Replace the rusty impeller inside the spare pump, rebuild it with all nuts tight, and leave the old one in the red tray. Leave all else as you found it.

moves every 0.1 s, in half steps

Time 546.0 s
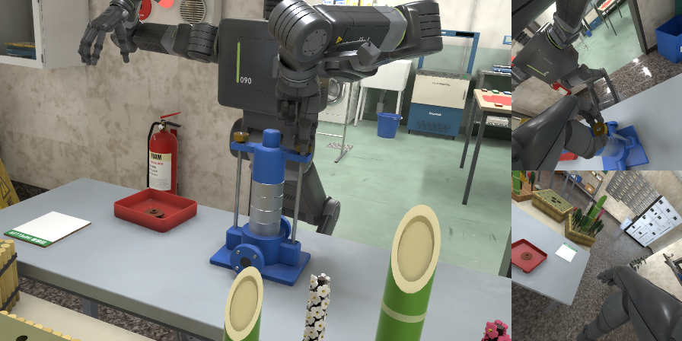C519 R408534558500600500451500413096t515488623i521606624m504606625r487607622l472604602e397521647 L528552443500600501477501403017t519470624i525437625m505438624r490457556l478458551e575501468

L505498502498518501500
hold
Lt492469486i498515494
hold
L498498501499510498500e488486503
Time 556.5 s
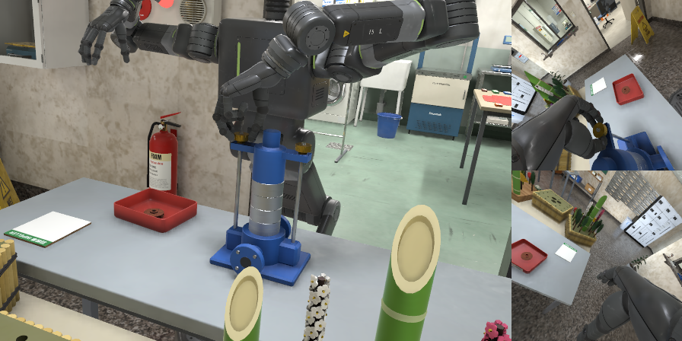C519 R408534559500600500451500413096t515488623i521606624m504606625r487607622l472604602e397522646 L500552454500600500598500481021t515472624i524435625m506436625r490460566l478461559e594495476

L502500499500522500500t503468487i498514494m499514493l501500497
L500498500500534500500t503467486i498516494m499516493r500500497e480506489
L500498500500546500500t503471488i498515495m500514494r500500497l501499497
L498496501500556500500t501478493i498511497m500510496r500500497
L499498503500562500500t499475491i497513496m500511496l501499498
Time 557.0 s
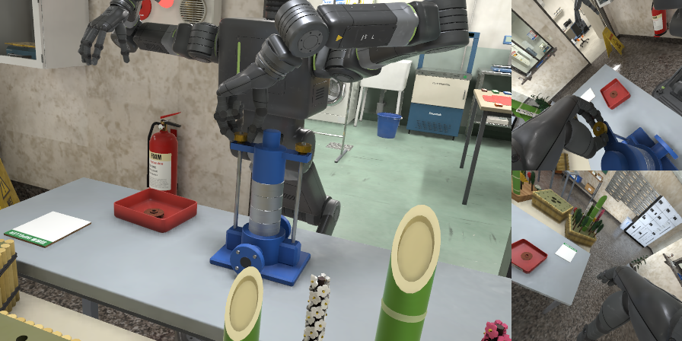C519 R408534558500600500451500413096t515488623i521606624m504606625r487607622l472604602e397521647 L500552453500600500586500448017t521469624i524436625m505439624r490460561l479460555e589498473

L500498504502562499500t497472489i497515495m500512495r500500497l500500498e448510481
L501498506500562500500t495469486i497517494m501512494l500500498
L502498505500562500500t493470486r500499497l500500498
L502498505500564500500t490470487i498518494l500499498
L502498504500560500500i498516494e443504490
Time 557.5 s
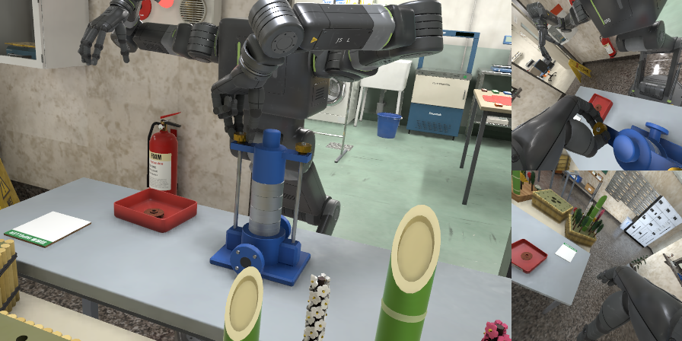C519 R408534559500600500451500413096t515488623i521606624m504606625r487607622l472604602e397521647 L500552454499600500549500413015t525468623i523437625m506439624r490459558l479460552e577501469

L501498502500540500500t488470486r499499498
hold
Lt486470486m499511495l500499499
Lt485470486r500498499
hold
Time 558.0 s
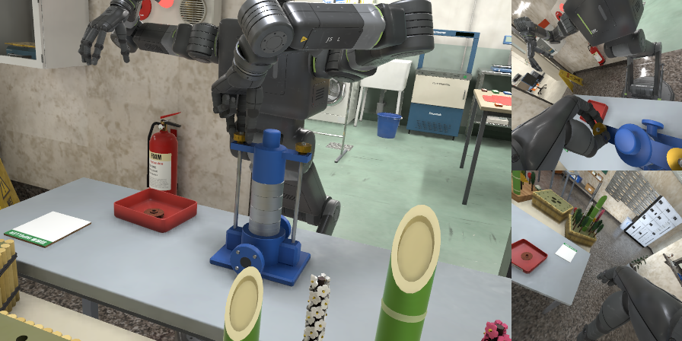C519 R408534558500600500451500413096t515488623i521606624m504606625r487607622l472604602e397522646 L500552454499600500539500408015t524468623i522437625m505440624r490457556l478458551e572501468

Lt494485495i500508498m501506498r500499500
L500496500499502498500t501500500i500501500m501500500r500501500l500501501
Lt501501500i500499500m501499500
Lt499502500i499498500m501498500r500501500
Lt498501500i500498500m500498500
Lt498502500i500497500m500497500
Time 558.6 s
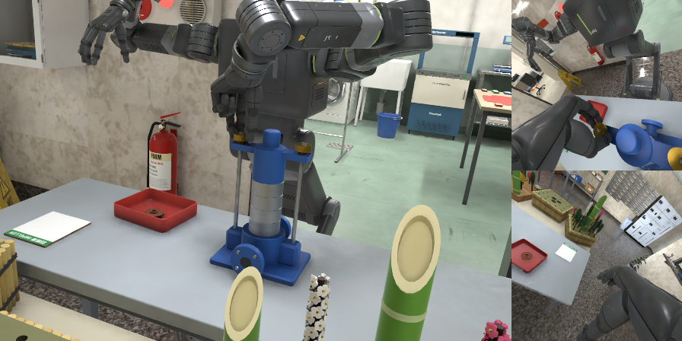C519 R408534559500600500451500413096t515488623i521606624m504606625r487607622l472604602e397521647 L500552454500600500538500408020t526471624i522434625m506437624r490458556l478459551e572501468

Lt494506500i500495500m500493500r500500503l501501502
Lt491507500i501496500m500492500r500501503l501501505
Lt491505500m501495500r500501507l501501505
Lt494502501m500498501l500501503
L502488499t497500501l500500502
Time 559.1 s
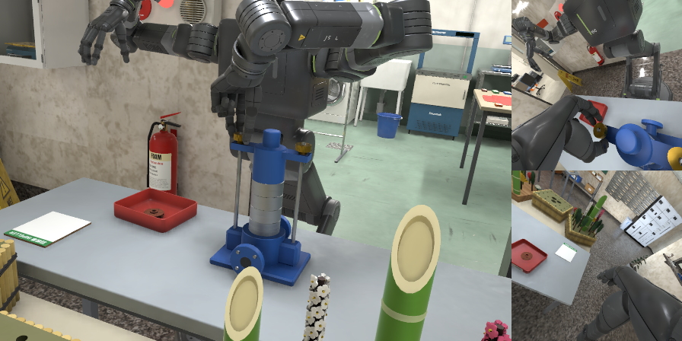C519 R408534559500600500451500413096t515488623i521606624m504606625r487607622l472604602e397521646 L500552454500600500538500407033t516478624i523430625m506429625r490459562l478461556e572501468

L503470501r500500502l500500502
L517450495500484500500r500500502
L541438484500458500500r500500502
L573446472501428502500l501500501e609480528
L596468464501406502500e639490543
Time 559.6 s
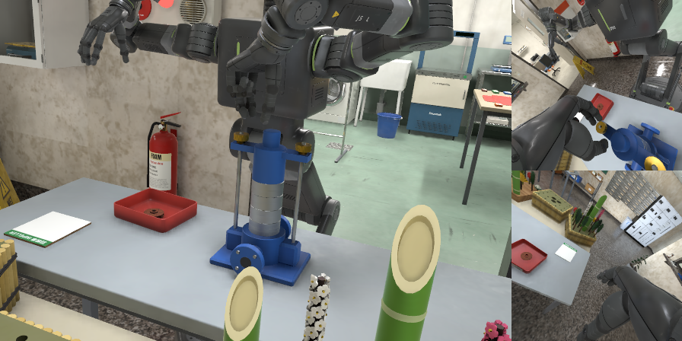C519 R408534559500600500451500413096t515488623i521606624m504606625r487607622l472604602e397521647 L509541450500600500566500425033t515477625i524430625m506429625r490459565l479461559e582497471

L607494459501396502500l501500501e650506556
L603510461500396500500e637520562
L580524469500416500500
L547540482500450500500
L517550490500478500500
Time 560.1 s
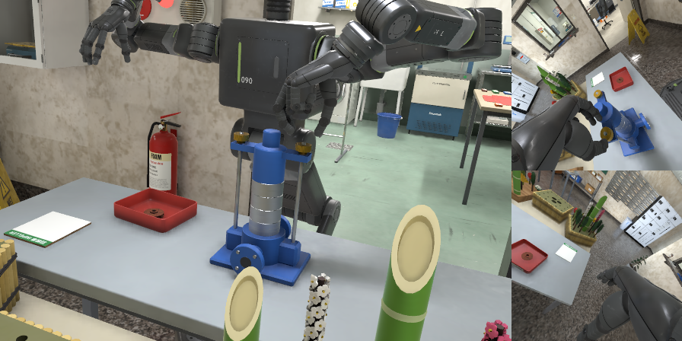C519 R409534559500600500451500413096t515488623i521606624m504606625r487607622l472604602e397521647 L528545443499600500598501480033t515477625i524430625m506429625r490459566l479461559e611501483

L503550497
L499536498
hold
hold
L500498500
hold
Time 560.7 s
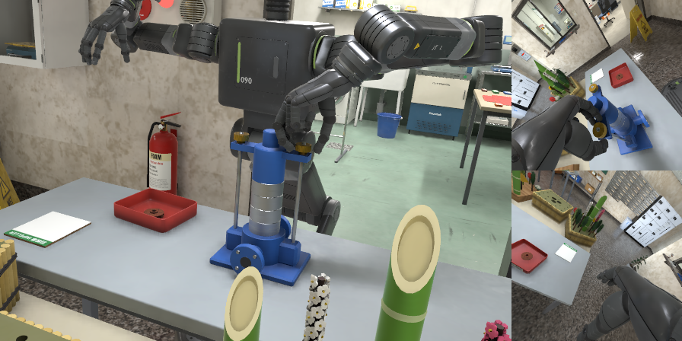C519 R408534559500600500451500413096t515488623i521606624m504606625r487607622l472604602e397521647 L528552443500600500599500483033t515477625i524430625m506429625r490459566l479461559e612504483

hold
hold
hold
L497500499
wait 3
L500498500t500496500i500502500m500503500
Lt500494500i500508500m500508500
Lt500494500i500510500m500505500
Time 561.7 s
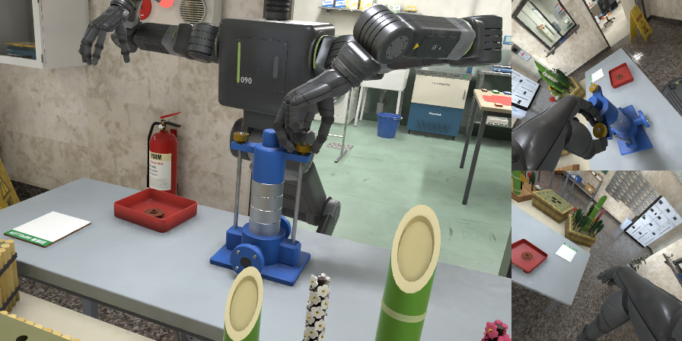C519 R408534559500600500451500413096t515488623i521606624m504606625r487607622l472604602e397521647 L528552443500600500599500483024t515474625i524434625m506434625r490459566l479461559e612504483

L500498500500502500500t500494500i500504500m501505500
L500498500500506500500t500498499m500501500
L499500498500510500500t501485496i499506498m500506498r500500499l500500499
L499500498500522500500t502474490i498513496m499511495r500500497l500500497
L498498501500534500500
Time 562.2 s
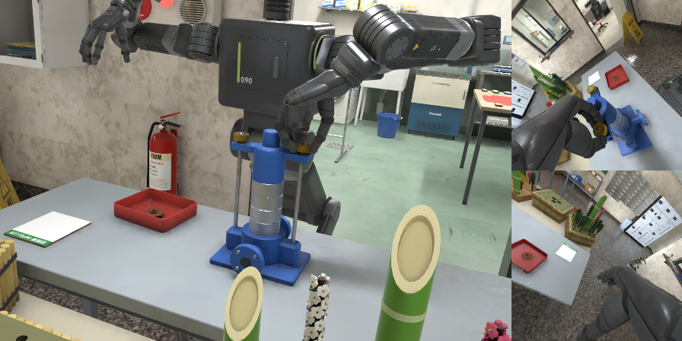C519 R408534559500600500451500413096t515488623i521606624m504606625r487607622l472604602e397521647 L528552443500600500596500473018t516470624i524436625m506437625r490459564l479461557e610504482

L498498501500546500500t502475491i498513495m500511495r500500497e464488479
L498498501502556499500t501473490i498515495m500512495r500500497l501499498
L496498502502562499500t500470488i497517494m500513494l501499498
L497498503500562500500t498467485i497518493m500514493r500500497l501499498
L500498504500562500500t495467485m500513494r500500497l500500498
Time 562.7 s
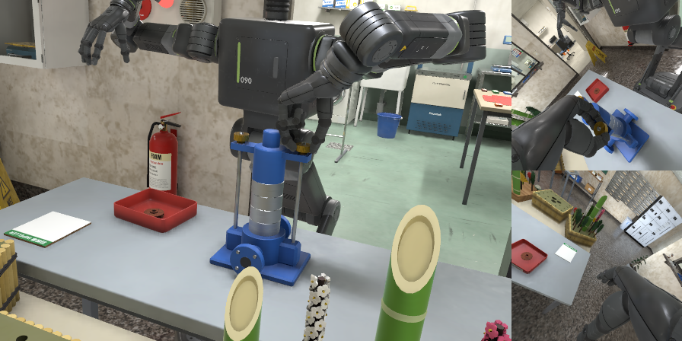C519 R408534558500600500451500413096t515488623i521606624m504606625r487607622l472604602e397521647 L528552442499600500577501436016t523469624i523436625m505440624r490459560l479460555e600503476

L500498504499562498500t493467485i498519493l500500498
L500498504499564498500t491468486r500499497l500500498e445492480
L499498503499560498500
L501498502500540500500t488468486m501511495l500499499
L498498501t487469486i497516494r499499499l500499499
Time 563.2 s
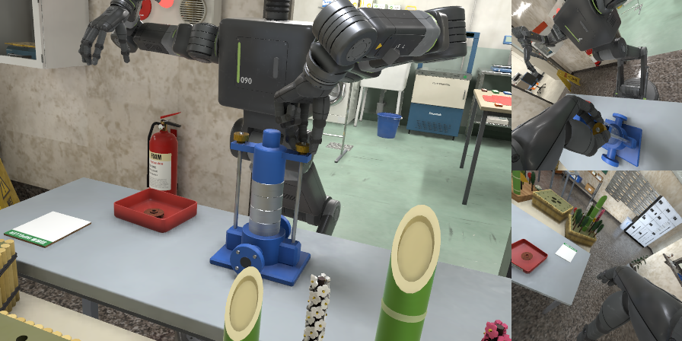C519 R408534558500600500451500413096t515488623i521606624m504606625r487607622l472604602e397521646 L528552443500600500539500408012t526467623i524438625m504440624r490459557l479459552e589503471

Lt485470486i497515494
Lt483471486r499499499
Lt482472487i497514495r500499499
Lt491485495i499507497m501506497
Lt501500500i501500500m500501500r500501500
Lt500501500i500499500m500499500
Lt499501500i500498500m500498500
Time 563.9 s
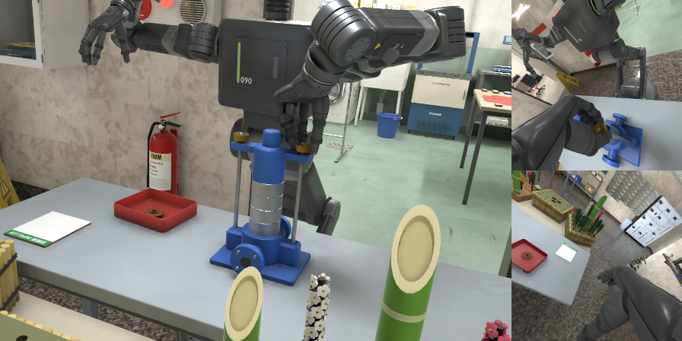C519 R408534558500600500451500413096t515488623i521606624m504606625r487607622l472604602e397521647 L528552443500600500538500408015t528469624i525437625m504440624r490458556l478459551e588503471

L500498500t498501500i499498500m500497500
Lt498502500i500497500m500497500r500499500
Lt493509500i500492500m500490500r500500502l500501503
Lt488517500i500486501m501485501r500501506
Lt486524499i499482500m502482501r500501505l501502504
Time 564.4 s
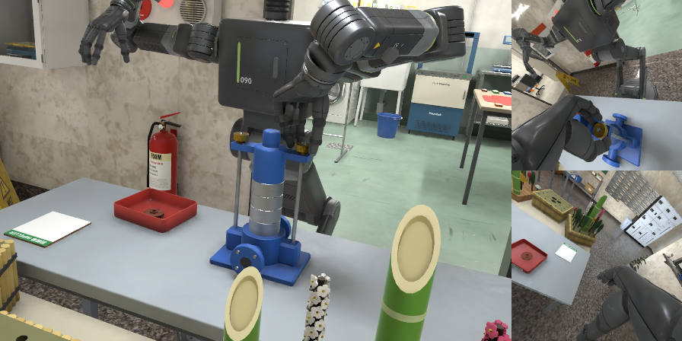C519 R408534559500600500451500413096t515488623i521606624m504606625r487607622l472604602e397521647 L528552443500600500538500407040t520481624i524426625m504426625r490459560l478460554e588503471

Lt493520500i499481500m502481501l501501504
Lt498516500i500482500m501482500r500500502l500500503
Li500489500m501486500r500500502l500500503
Lm501490499r500500502
Lm501497500r500500502
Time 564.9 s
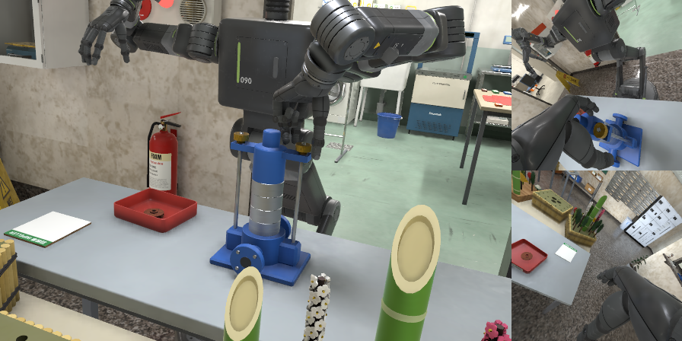C519 R408534559500600500451500413096t515488623i521606624m504606625r487607622l472604602e397521647 L528552443500600500538500407081t515501624i524406625m506404625r490459564l478460558e588503471

L500488500r500500502l500500501
L500468500m500502500r500500502
L509444505500496500500l500500501
L524422514500488500500e528470518
L552424527500474500500e565474533
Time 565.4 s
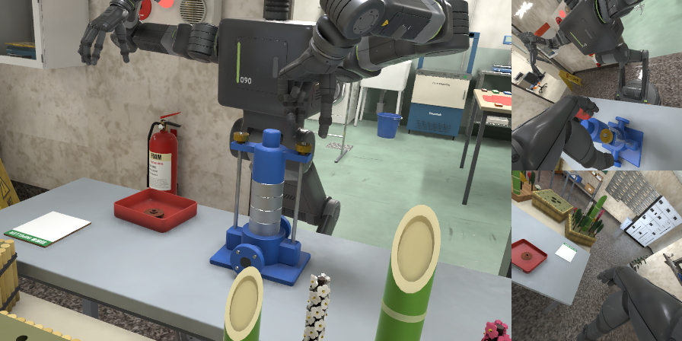C519 R408534558500600500451500413096t515488623i521606624m504606625r487607622l472604602e397521647 L530543444500600500541500409080t515501624i524406625m507405625r490459566l478461559e590500473

L580444541500460500500e606494552
L600468554500452500500e630522567
L607476558500448500500e630540576
L601478556500448500500e616554580
L596476554502450499500
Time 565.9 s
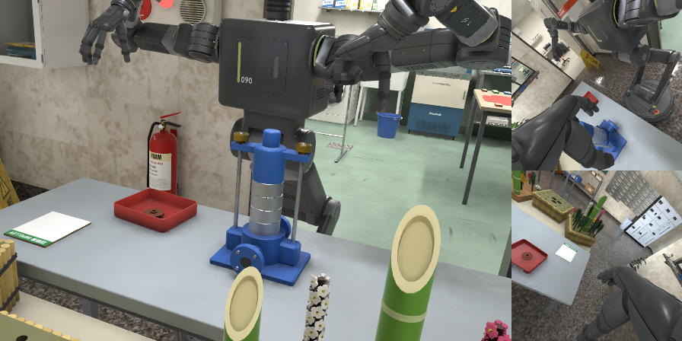C519 R408534559500600500451500413096t515488623i521606624m504606625r487607622l472604602e397521647 L552533456500600499572500431080t515501624i524406625m507405625r490459566l478461559e619504489

L580482548502458499500
L559486535502468499500
L535492520502480499500
L514496507
hold
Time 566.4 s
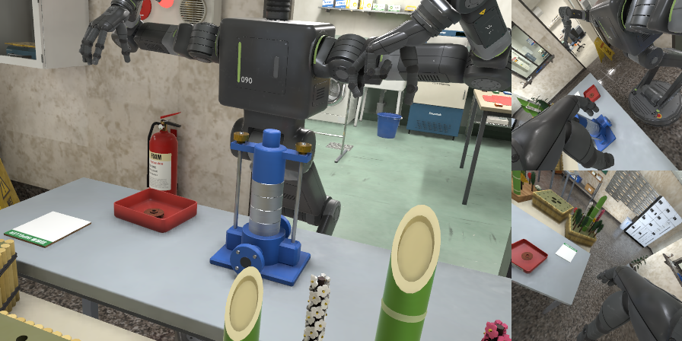C519 R408534559500600500451500413096t515488623i521606624m504606625r487607622l472604602e397521647 L565531464500600500587500451080t515501624i524406625m507405625r490459566l478461559e630515500

hold
hold
hold
hold
hold
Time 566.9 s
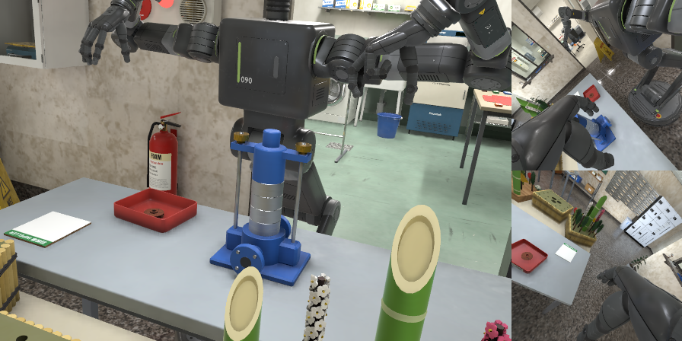C519 R408534559500600500451500413096t515488623i521606624m504606625r487607622l472604602e397521647 L565531464500600500587500450080t515501624i524406625m507405625r490459566l478461559e630515500

hold
hold
hold
hold
hold
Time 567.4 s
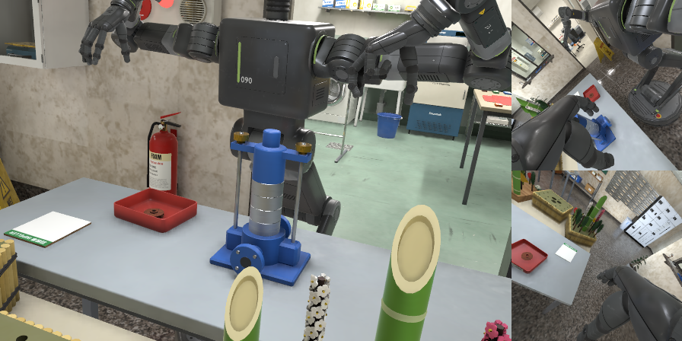C519 R408534559500600500451500413096t515488623i521606624m504606625r487607622l472604602e397521647 L565531464500600500587500450080t515501624i524406625m507405625r490459566l478461559e630515499

done
